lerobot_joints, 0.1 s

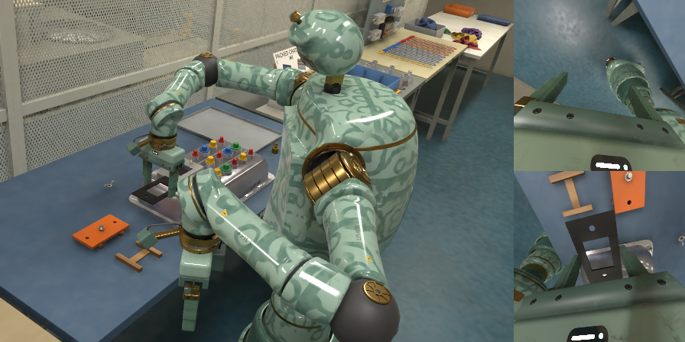R joints 93 27 -94 107 -126 103 -10, 421 -76 142, 0 1 -100, 85 -52 0, 70. L joints 136 94 -121 136 136 -122 85, 294 383 211, 0 0 -100, 0 -100 0, 110. Torso joints 368. Base. Camera 280 1041 839, -8 -87 -48, -99 1 15
{"right_j1.pos": 93.4, "right_j2.pos": 26.8, "right_j3.pos": -94.3, "right_j4.pos": 107.4, "right_j5.pos": -125.5, "right_j6.pos": 102.8, "right_j7.pos": -9.6, "right_grip.pos": 64, "left_j1.pos": 135.8, "left_j2.pos": 94.5, "left_j3.pos": -121.3, "left_j4.pos": 136.1, "left_j5.pos": 136.3, "left_j6.pos": -121.6, "left_j7.pos": 84.7, "left_grip.pos": 100, "t1.pos": 367.6, "forward.pos": 0.0, "left.pos": 0.0, "turn_left.pos": 0.0}

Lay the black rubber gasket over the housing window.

{"right_j1.pos": 95.6, "right_j2.pos": 36.9, "right_j3.pos": -94.8, "right_j4.pos": 114.8, "right_j5.pos": -124.0, "right_j6.pos": 103.5, "right_j7.pos": -12.8, "right_grip.pos": 62, "left_j1.pos": 135.8, "left_j2.pos": 94.4, "left_j3.pos": -121.3, "left_j4.pos": 136.2, "left_j5.pos": 136.3, "left_j6.pos": -121.7, "left_j7.pos": 84.8, "left_grip.pos": 100, "t1.pos": 367.5, "forward.pos": 0.0, "left.pos": 0.0, "turn_left.pos": 0.0}
